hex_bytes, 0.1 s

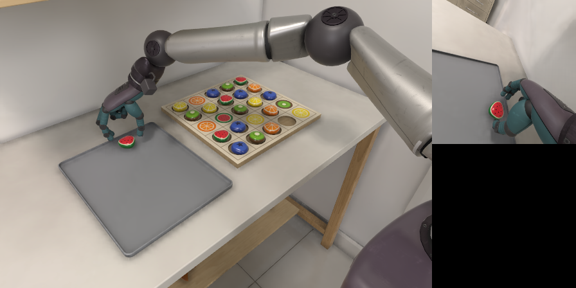R -229 462 623, 0 100 0, -99 0 -12, 56, tips 15 11 124, 24 82 125, 6 82 125, -10 40 66, -21 39 60. Camera 1256, 0 62 78, 100 0 0

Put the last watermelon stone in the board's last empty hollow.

7FE8058408008008006A0800800800800800800800800800800800800800800800
